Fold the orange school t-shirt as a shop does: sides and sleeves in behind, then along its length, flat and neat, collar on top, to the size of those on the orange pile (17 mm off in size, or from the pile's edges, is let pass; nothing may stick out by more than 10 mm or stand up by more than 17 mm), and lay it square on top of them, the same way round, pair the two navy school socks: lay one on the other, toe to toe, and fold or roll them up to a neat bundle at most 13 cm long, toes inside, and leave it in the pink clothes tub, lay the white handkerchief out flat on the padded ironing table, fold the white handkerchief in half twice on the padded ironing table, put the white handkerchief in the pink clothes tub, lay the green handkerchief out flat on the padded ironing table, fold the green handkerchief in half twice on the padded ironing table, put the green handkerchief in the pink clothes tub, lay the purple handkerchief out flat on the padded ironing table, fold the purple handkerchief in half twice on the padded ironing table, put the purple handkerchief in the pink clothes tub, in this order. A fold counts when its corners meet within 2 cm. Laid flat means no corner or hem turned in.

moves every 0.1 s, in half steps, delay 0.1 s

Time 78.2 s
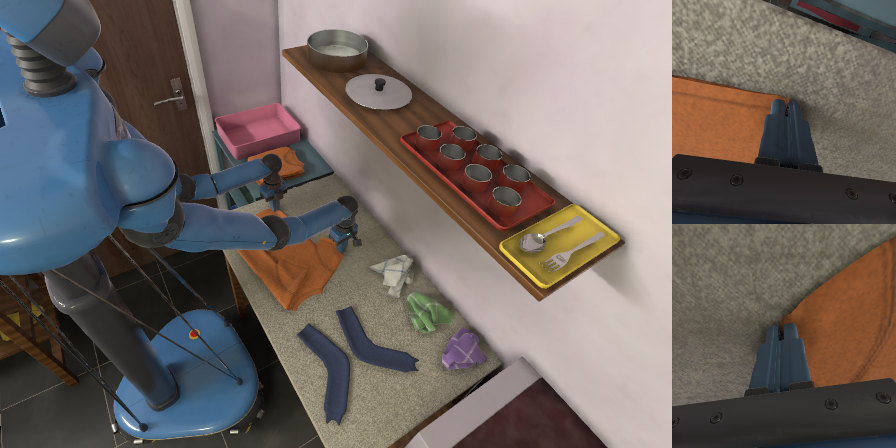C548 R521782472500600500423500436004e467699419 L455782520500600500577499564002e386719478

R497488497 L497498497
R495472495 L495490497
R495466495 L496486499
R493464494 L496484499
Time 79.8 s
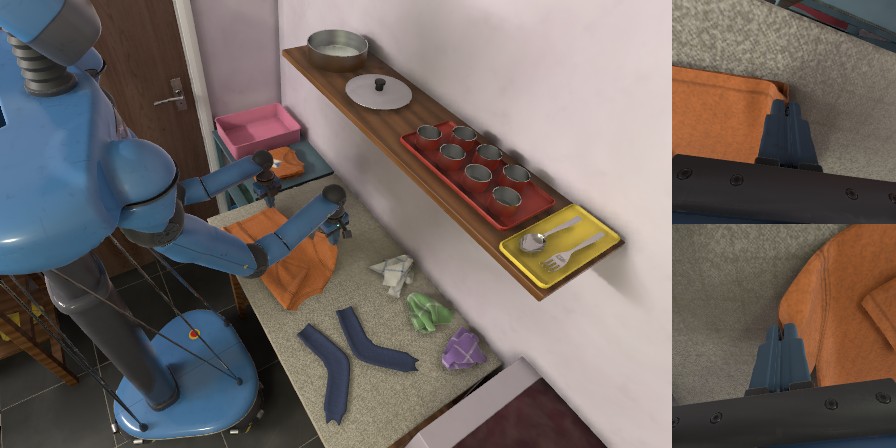C548 R512761464506600506423509436004e452715405 L451774517507600505577491563002e379723473

R476482480506500491500 L489492493506500491500
R476482481506500491500 L491492494508500492500
R474486479506500493500 L492494492508500492500
R473490477506500493500 L490496491506500491500
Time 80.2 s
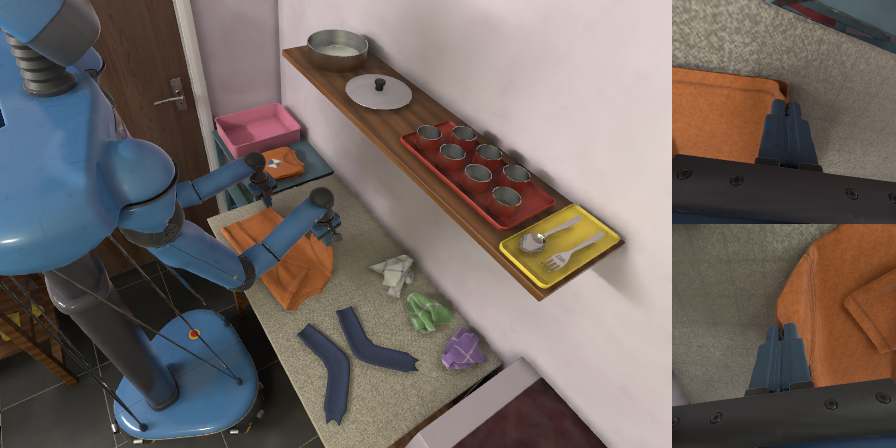C548 R506756459514598511424518437004e443721396 L449772516514598512576482563002e371725468

R473492477508500492500 L490496491506500491500
R472492479508500492500 L490496491506500491500
R472492479506500493500 L490496491506500491500
R473494477506500493500 L488496491508500494500
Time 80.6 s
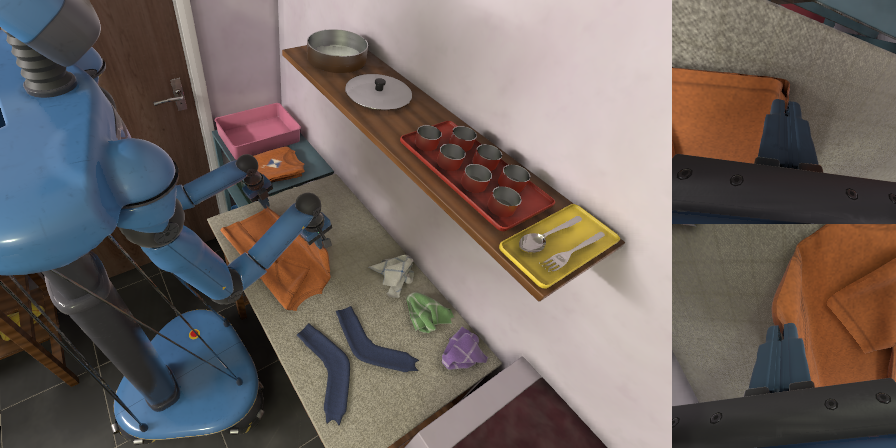C548 R500754454520597517426526438004e435724389 L446771514521596516574474562002e365726464

R473498477506500491500 L490498491508500494500
R473502477506500491500 L490500491506500491500
R473502477506500491500 L490500491506500491500
R472502479506500491500 L490500491506500491500
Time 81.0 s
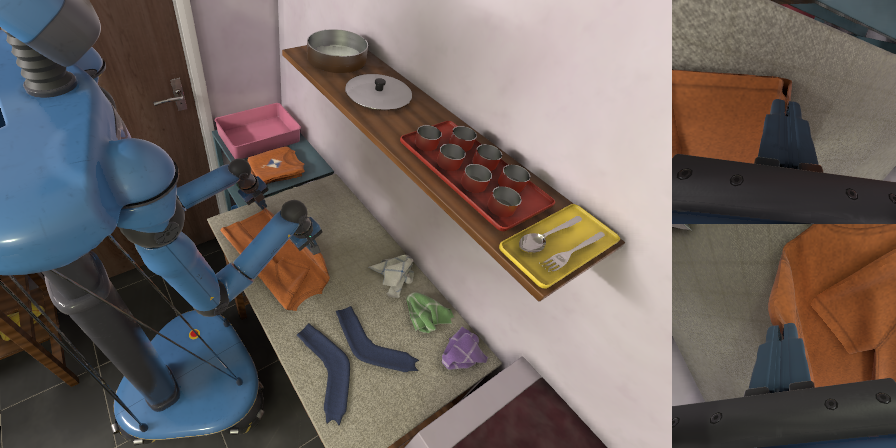C548 R495754449525594521427533440004e428726382 L444771512525594521573467560002e360727462

R472502479508500492500 L490500491506500491500
R473504477508500492500 L490500491508500492500
R474508479506500491500 L489502493508500492500
R476512480506500491500 L491504494506500491500
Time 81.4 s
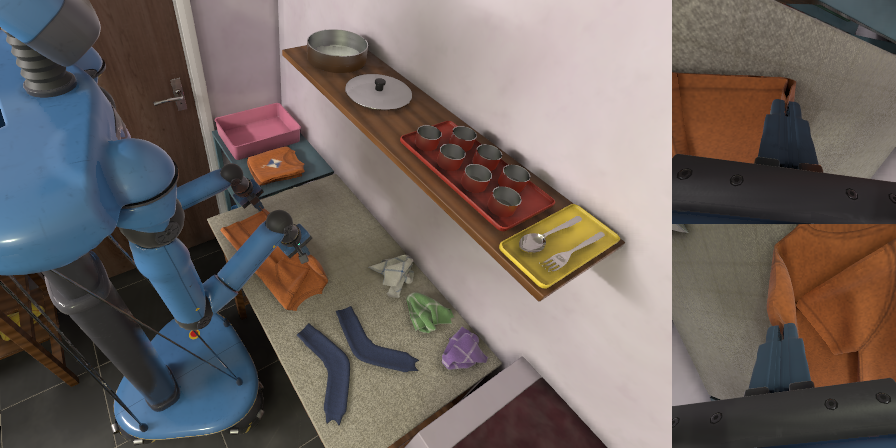C548 R488754444531591526430541442004e419727372 L442771510531591526570459558002e353727458

R476514481508500494500 L491504494506500491500
R476514481508500494500 L492504492506500491500
R478512482506500491500 L492502492506500491500
R478514480506500491500 L492504492506500491500
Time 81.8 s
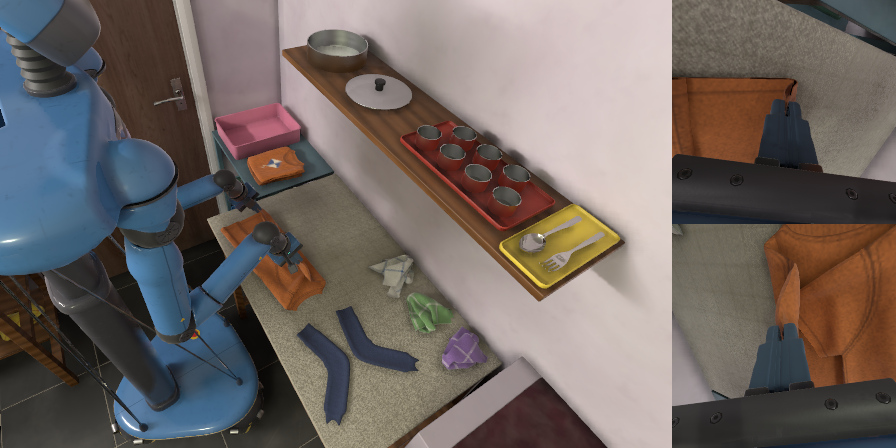C548 R483757440537588531432548444004e411726363 L440772508537588531568452556002e347727455

R480516482506500491500 L491506494508500492500
R483520485506500491500 L493506496508500492500
R485522488508500492500 L495506495506500491500
R485522488508500492500 L495506495506500491500
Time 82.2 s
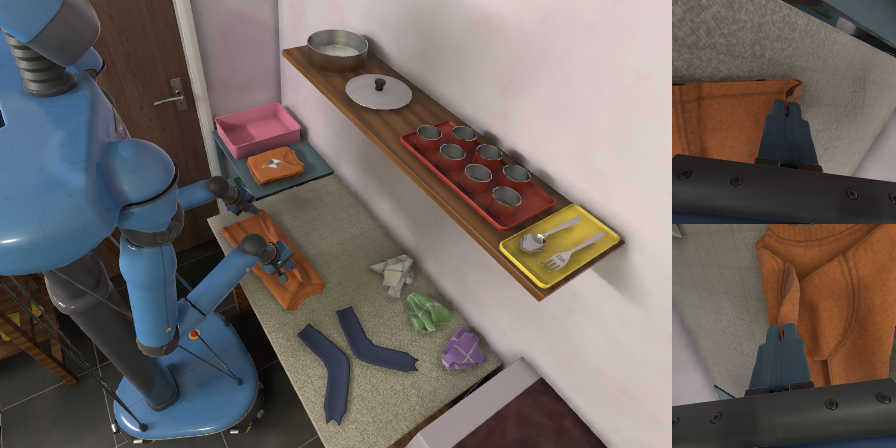C548 R479761436542584535436555447004e404724354 L438773507542583536564445553002e341726452

R485520488506500491500 L495508497506500491500
R485522488506500491500 L495508495506500491500
R486530488506500493500 L495510495505500495500
R490536491 L497512497503500497500
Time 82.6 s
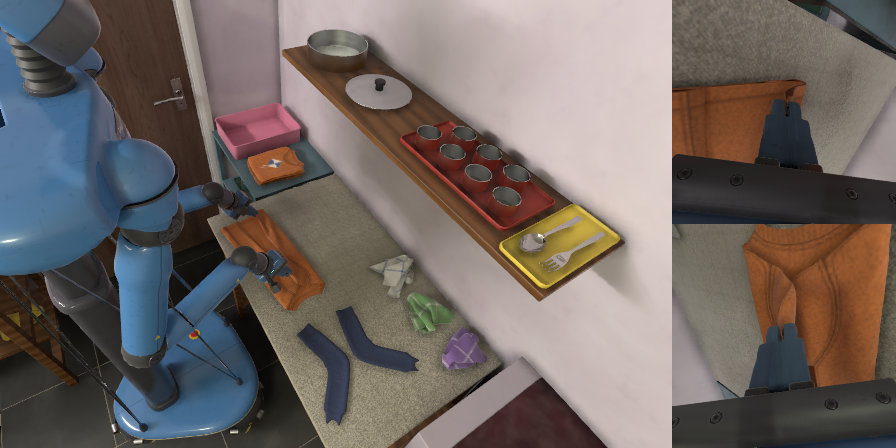C548 R475767433548578540440562450004e399720344 L437775506548578540560437550002e335724451

R491538494502500499500 L496514499503500497500
R493536494502500499500 L496512499
R495522495
hold
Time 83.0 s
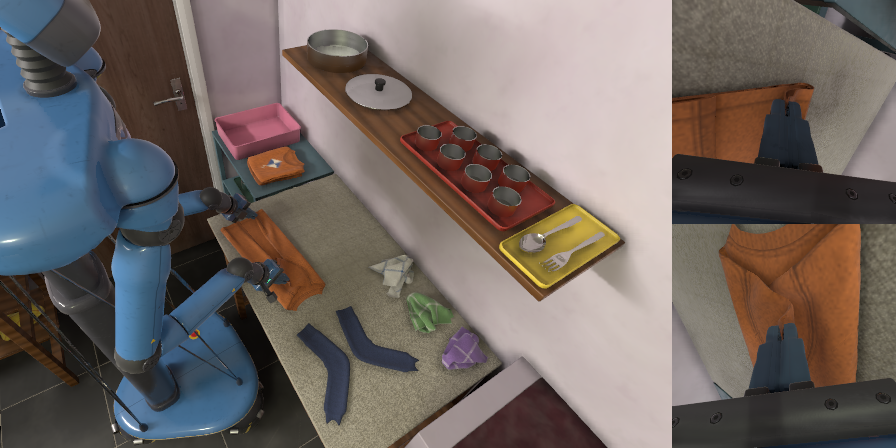C548 R473775431549577541441564451004e398719342 L436777505549577541559436549002e334724450

L500500500
hold
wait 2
R501498502 L500498500
hold
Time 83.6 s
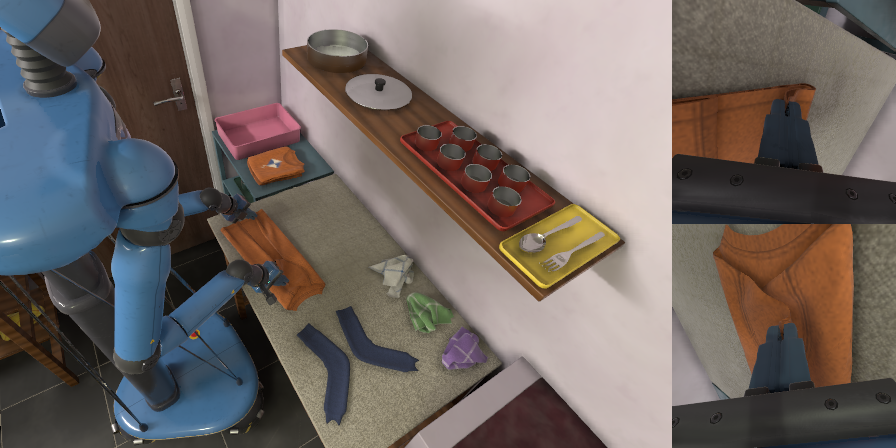C548 R473775431549577541441564451004e398719342 L436778505549577541559436549002e334724450

hold
hold
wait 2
R505500503 L495500497
R507500506500500500515 L493500494500500500515
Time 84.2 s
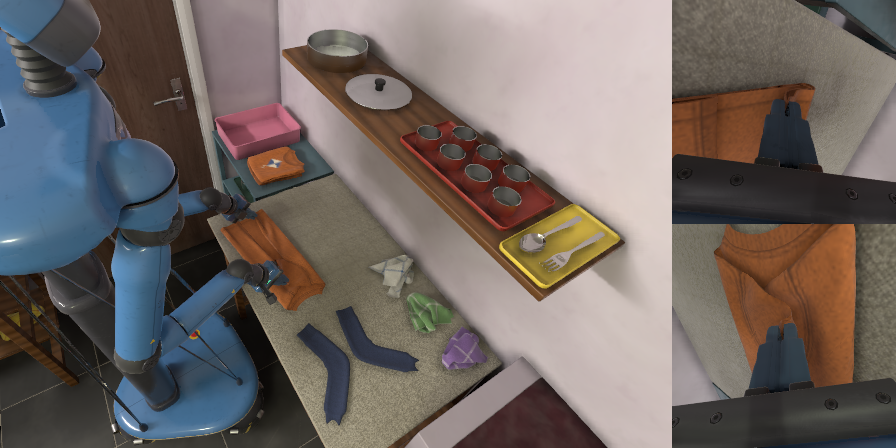C548 R473775431549577541441564451004e398719343 L436777505549577541559436549002e334724450

R505500505 L495498497
hold
L500500500
hold
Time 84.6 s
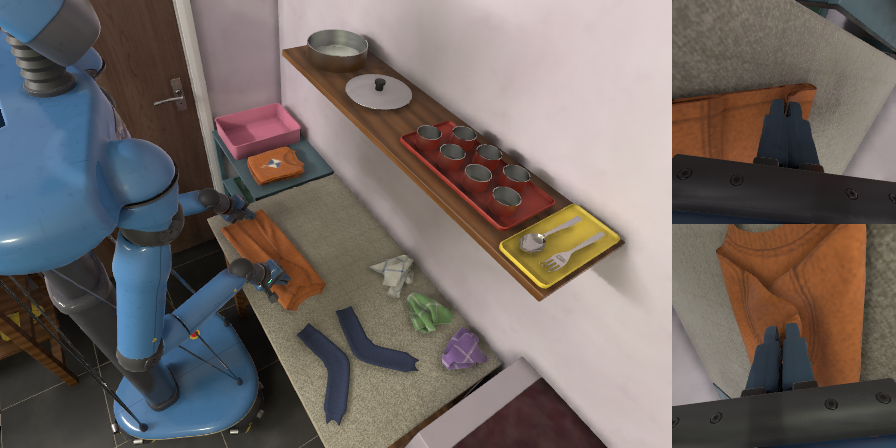C548 R474775432549577541441564451014e399720344 L435777505549577541559436549010e333724450

hold
R499498498 L499498498
R493492494 L495492495
R490488491498500501504 L490488491500500502505
R488486491 L486486490498500501500
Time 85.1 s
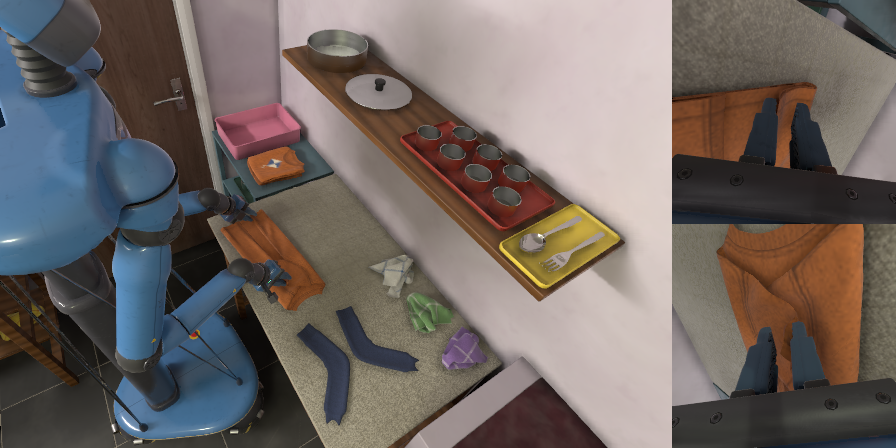C548 R474774432549577541441564451019e398719343 L435777504549577541559436549017e332724450

R488484491498500501506 L486484490498500501506
R488484489497500503500 L488484491497500503500
R491484487497500505516 L488484491497500505517
R512482486491500512500 L489480493491500512500
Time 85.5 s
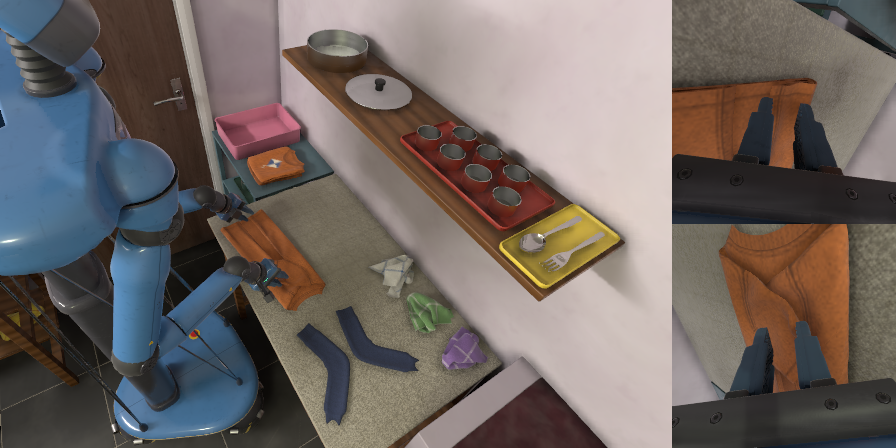C548 R471771429548578540440562450025e398718341 L432773502548578540560438550023e330723449

R530478487482500520515 L491474496482500522515
R540474488479500526500 L490472498479500528500
R543474486477500527515 L492470498477500527515
R541474484477500527500 L493470496477500527500
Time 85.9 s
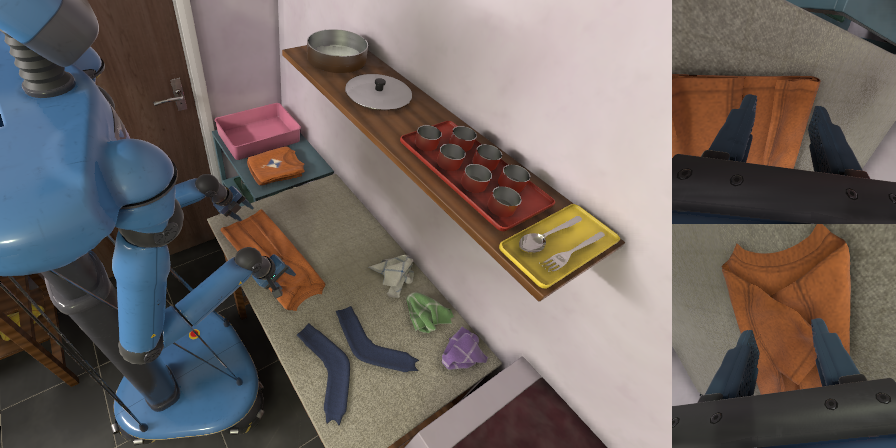C548 R476766426537588530432548444053e399722351 L429768500536588530568453556052e336724450

R539474483477500527514 L491468496479500528515
R539472483477500527500 L489468495479500528500
R539472483477500527515 L489468495477500527514
R537472483479500526500 L489468495477500525500
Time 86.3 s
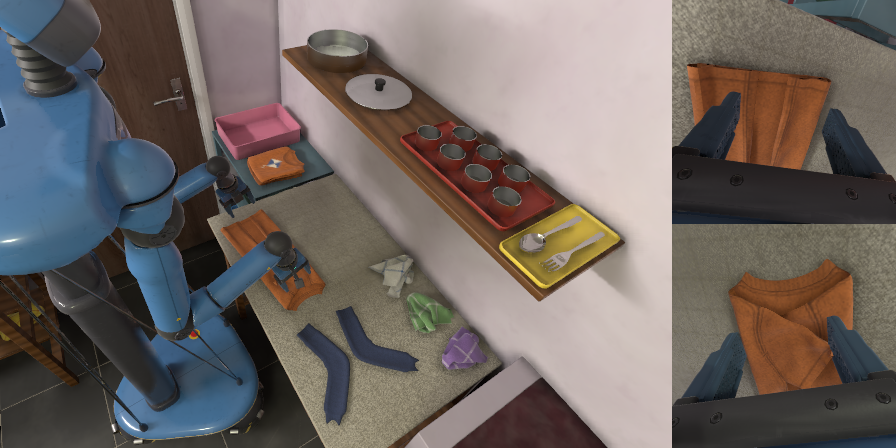C548 R486760422515598512425519437086e418727372 L427760499515598512576481562087e353727458

R526480488485500519500 L492478498485500519500
R512490495 L498490500
hold
hold
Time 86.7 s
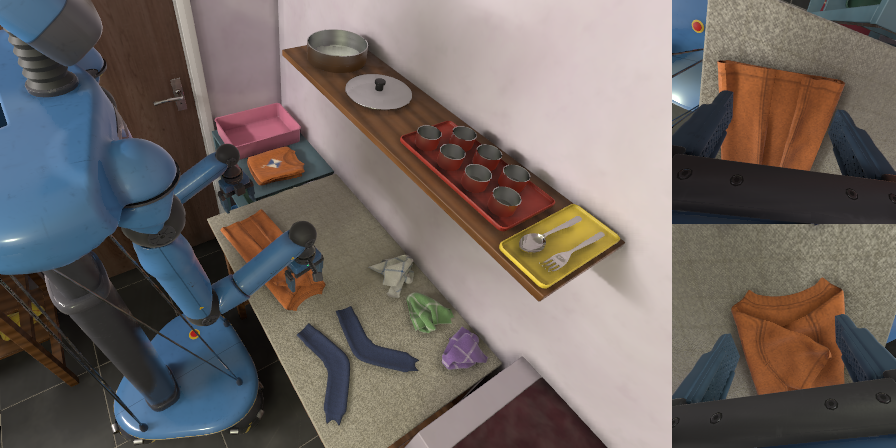C548 R491756420504600504423505436094e426727377 L426756499504600503577495563094e358727461

hold
B500500501
B498499506
B494496517
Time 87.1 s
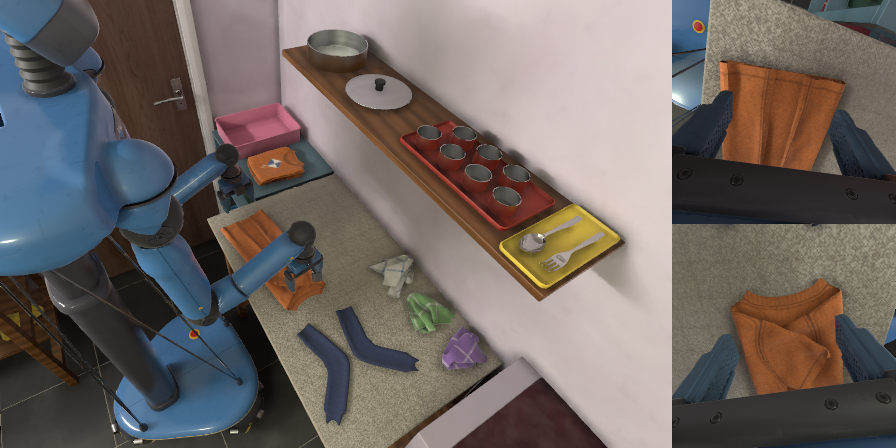C548 R490756420504600504423505436094e426727377 L425756499504600504577494563094e358727461

B489493529
B484490540
B480488551
B478485560
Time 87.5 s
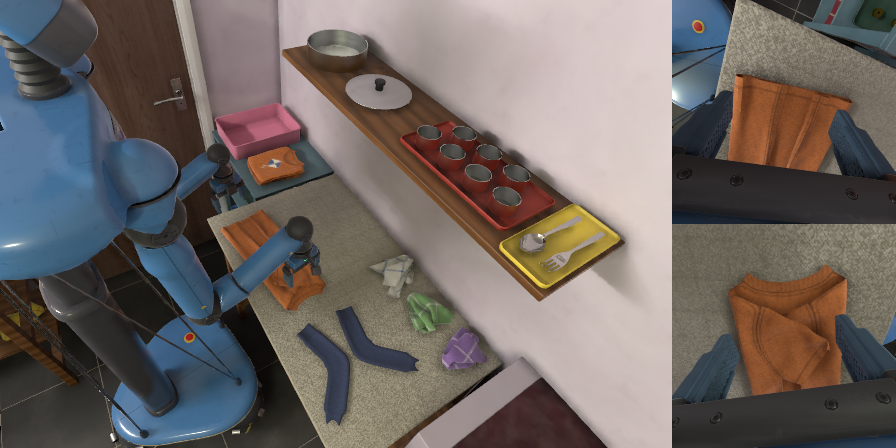C548 R487756425504600504429505430094e426727377 L416757498504600504571495570094e352727454

B476484566
B474482571
B473482573
B472481575
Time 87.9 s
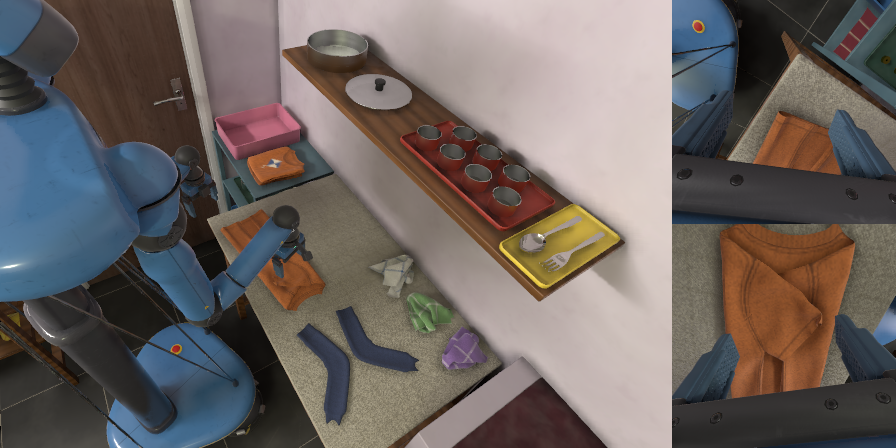C548 R476756436503600504445505417094e427727376 L392756493503600504556495583094e338727437

B473482573
B474482570
B476484564
B479486558
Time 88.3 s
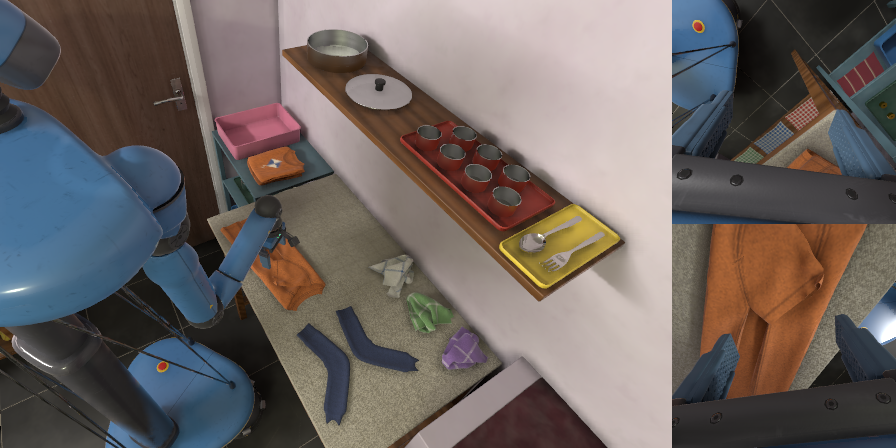C548 R462756444502600505465505407094e427727375 L367756481502600505536494593094e327727415

B483489549
B486491538
B490494527
R500500502 B494497515
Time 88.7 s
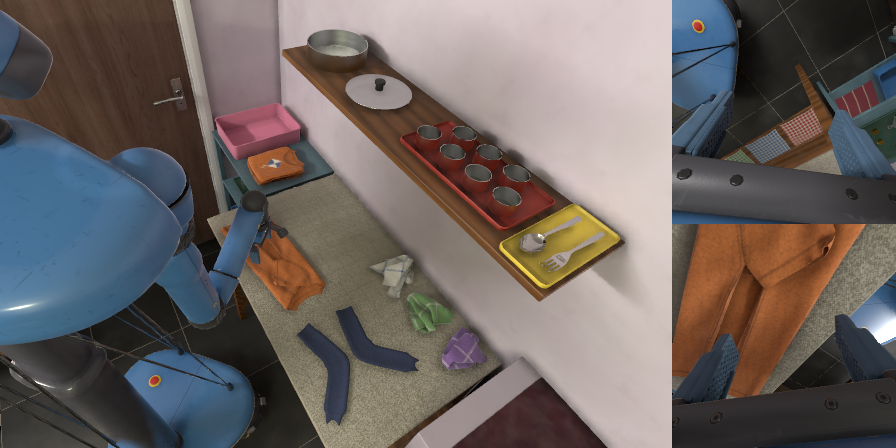C548 R452756448501600505480505402094e428727375 L352756470501600505521494598094e323727398

hold
hold
hold
hold
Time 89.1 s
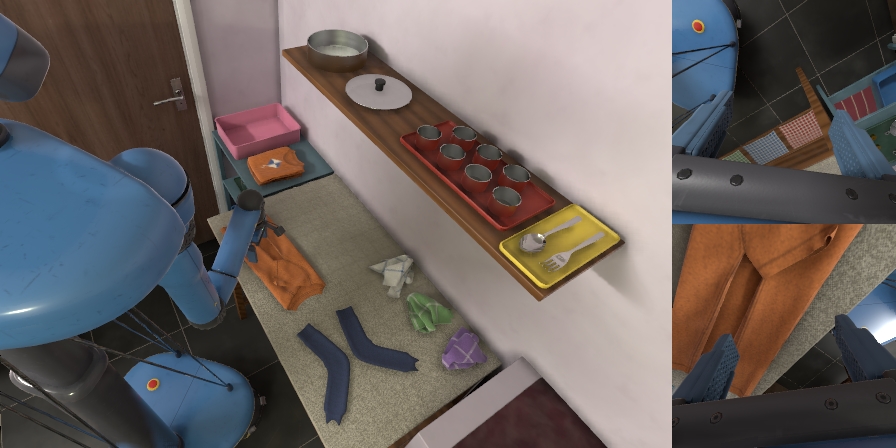C548 R450756449501600505482505402094e428727375 L350756468501600505519494598094e322727396

hold
hold
R499502529498486500494 L527502507498486500494
R497506559496472499487 L554506514496472499488
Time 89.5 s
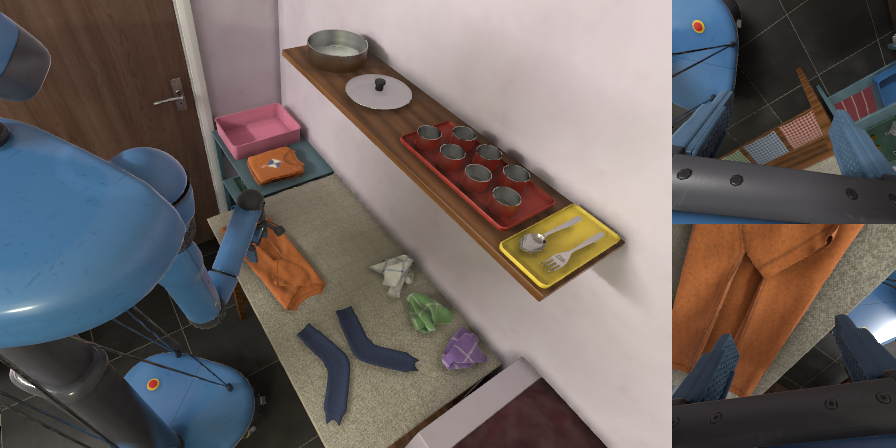C548 R450756449501600505482505402094e428727375 L350756468501600505519495598094e322727396

R496510571494468499500 L563508518496468499500
R498510572496468499481 L563510520494468499481
R497508569496468499500 L562508518494468499500
R495506567496468499487 L561506513497468497494
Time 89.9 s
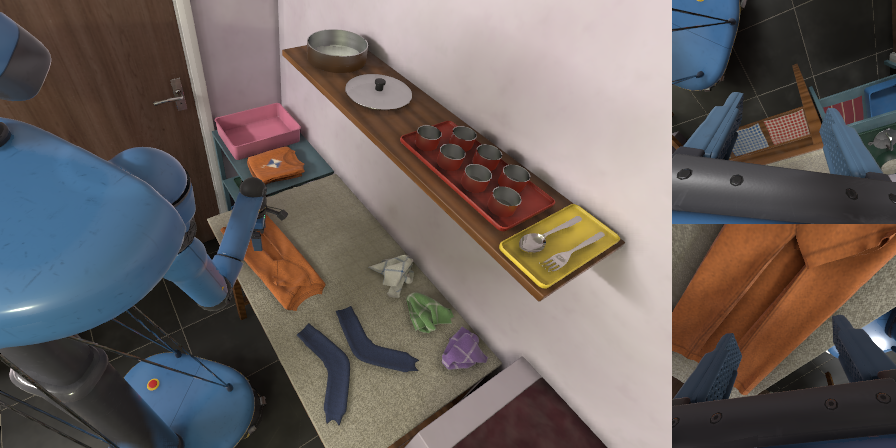C548 R449758464501600502505502400082e431724388 L363758472500600502495498600075e327726404

R496506565496468499500 L561506513497468497500
R498506565498468500494 L562506516496468499494
R499506570498468500500 L564506516496466499500
R499508570496468499493 L564508516497466497494
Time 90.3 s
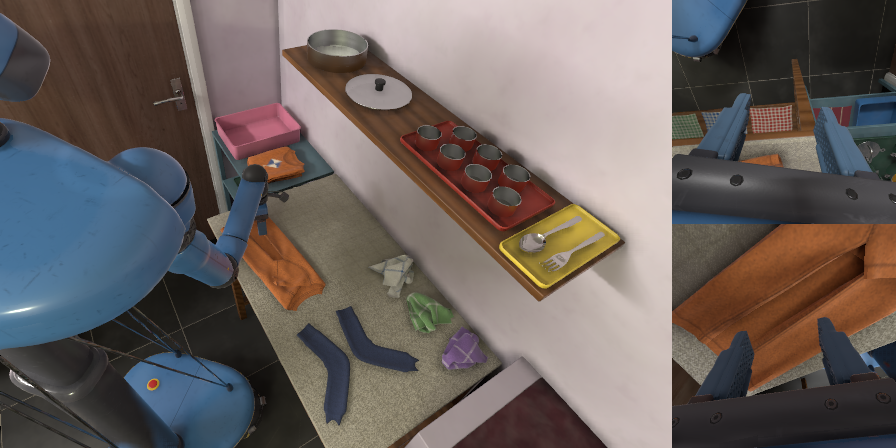C548 R448760479501600499530498405063e433719403 L376760475501600499471501596063e334724412

R497508567497468497500 L562508516495468497500
R495506567497468497494 L560506515495468497493
R497504567498468500500 L562506516497468497500
R495508567498470500495 L560508517496470499495
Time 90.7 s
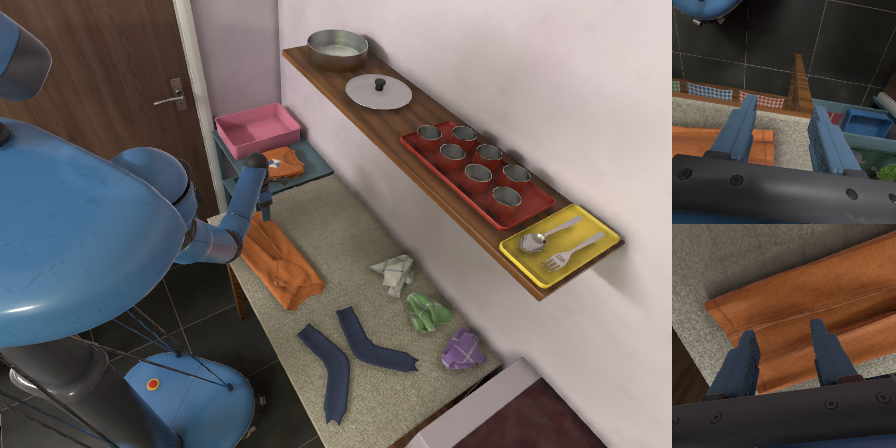C548 R448762494503600495553494415050e434711418 L391762479503600496447505585050e342721419

R482518555498482500500 L555516520498482500500
R471528542500494500495 L549528527500494498495
R464532536 L545532528
R464528534 L541528525
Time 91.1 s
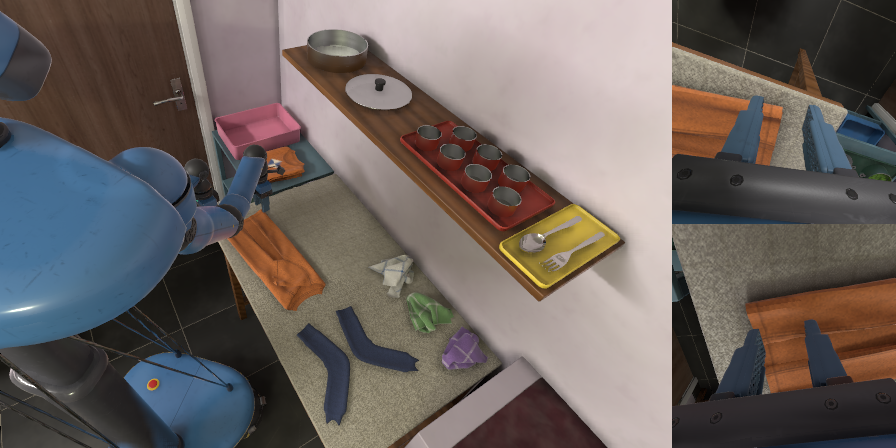C548 R444766507504600494565493424040e433701431 L403766484504600494435507576040e349716426

R481516520 L525516515
hold
hold
R499498498
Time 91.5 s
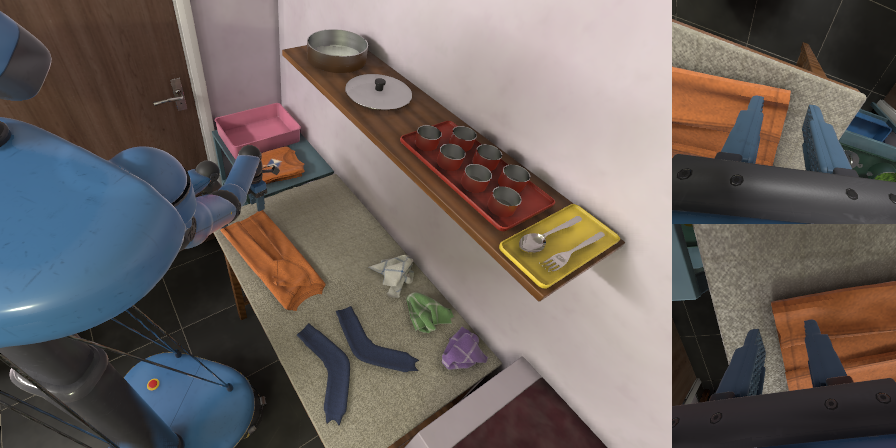C548 R440770511504600494565493424040e431695436 L409770488504600494435507576040e354712430

hold
hold
hold
hold
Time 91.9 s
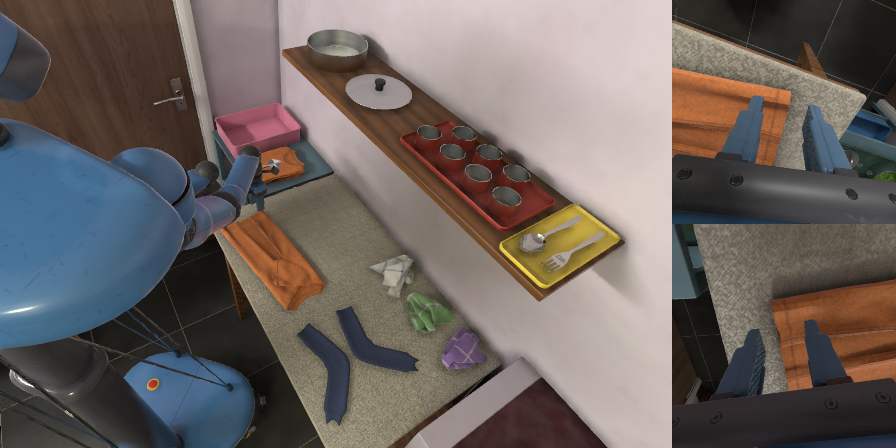C548 R439770511504600495565493424040e431695436 L409770487505600495435507576040e354712430

R499500498 L500500500
hold
hold
hold
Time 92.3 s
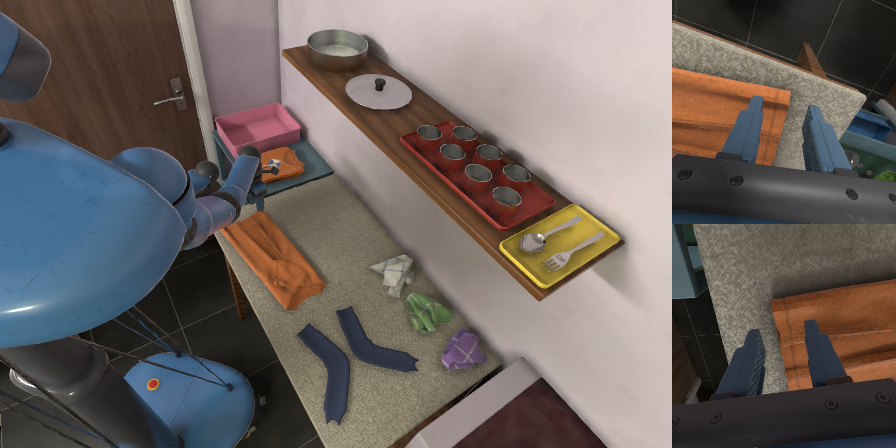C548 R439770511504600495565493424040e431696436 L409770487505600495435507576040e354712430

R502510500 L504510501
R504522501502500500500 L509522504
R505526503 L511526505501500502500
R503524503 L509526504
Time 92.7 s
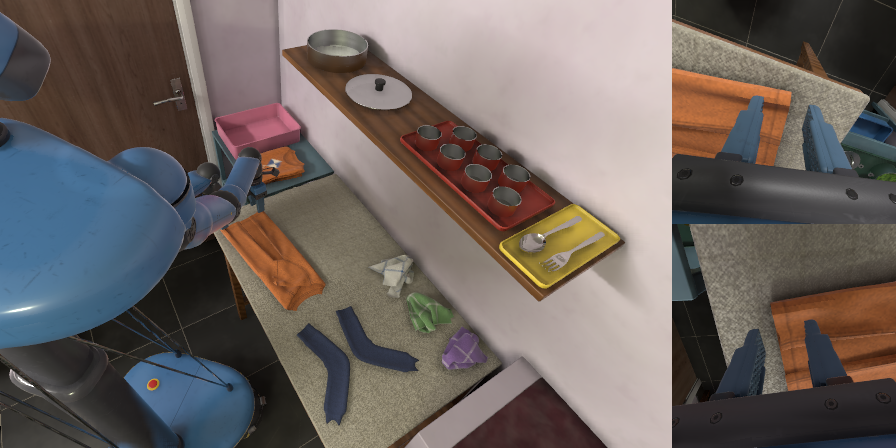C548 R440773511504600495565494424040e431695436 L410773488504600495435507576040e354712431

R503522503502500500500 L509524504
R504524501 L507524504502500500500
R501520502 L506520501
R500518500 L502516500
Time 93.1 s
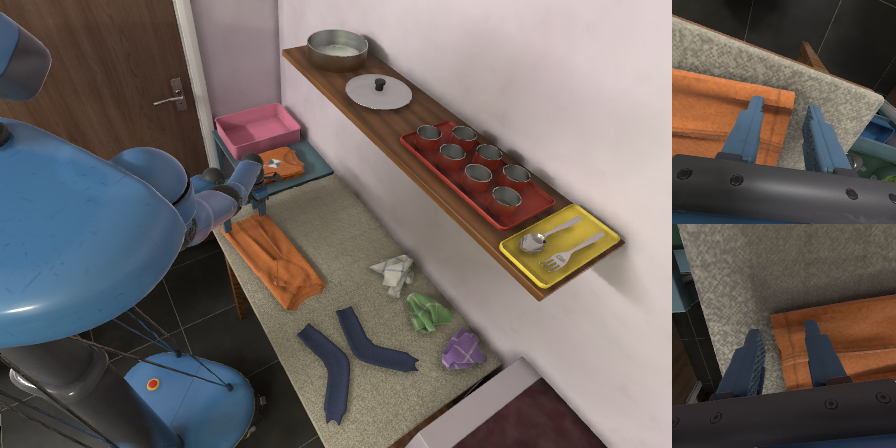C548 R441778512504600496564495424040e432691440 L412779489503600495435505576040e357710432

R500516500 L500516500
R499514498502500500493 L500516498500500500493
R500506498
R503504497500500500487 L503502495500500500487
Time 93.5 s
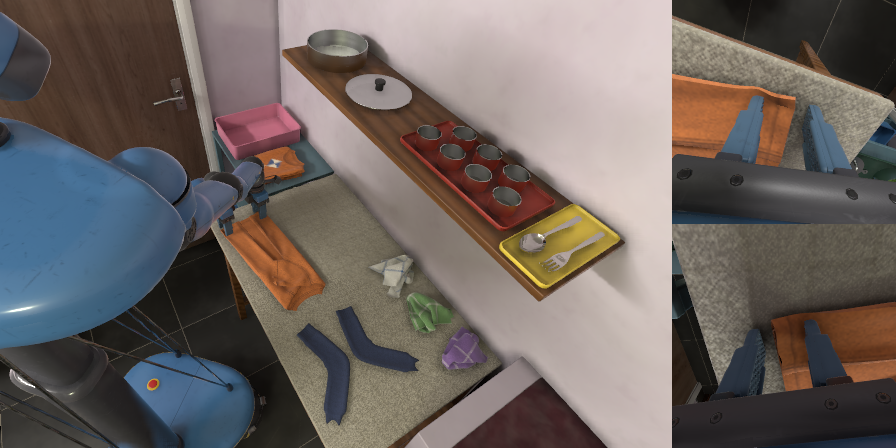C548 R440782512504600497565495424040e432686443 L412782489503600496435505576040e358709433

R503502495 L504504493
R503502497500500500491 L503504495500500500484
R503504495 L503504497
R503502495500500500492 L503504497500500500492
